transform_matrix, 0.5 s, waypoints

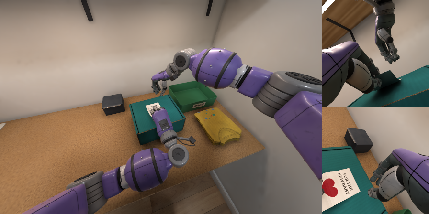R 616 9 184, 1 2 -100, 54 84 3, 14, tips 15 32 124, 21 61 126, 4 61 125, -13 62 122. L 509 14 150, 81 30 -50, -43 -27 -86, 0, tips 15 -38 123, 21 -49 125, 4 -52 124, -13 -47 122. Base. Head 0 46. Camera 166 0 539, 70 0 -72, 0 -100 0
right matrix: -0.839 0.544 0.013 0.616 0.544 0.839 0.023 0.009 0.001 0.026 -1.000 0.184; gripper: 0.014; thumb: 0.015 0.032 0.124; index: 0.021 0.061 0.126; middle: 0.004 0.061 0.125; ring: -0.013 0.062 0.122
left matrix: 0.398 -0.431 0.810 0.509 -0.913 -0.273 0.303 0.014 0.090 -0.860 -0.502 0.150; gripper: 0.000; thumb: 0.015 -0.038 0.123; index: 0.021 -0.049 0.125; middle: 0.004 -0.052 0.124; ring: -0.013 -0.047 0.122
base: 0.000 0.000 0.000
head: 0.000 0.801

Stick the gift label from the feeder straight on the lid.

right matrix: -0.839 0.545 0.000 0.582 0.545 0.838 0.009 0.041 0.005 0.007 -1.000 0.144; gripper: 0.013
left thumb: 0.016 -0.044 0.121; index: 0.020 -0.044 0.122; middle: 0.004 -0.050 0.123
head: 0.000 0.804
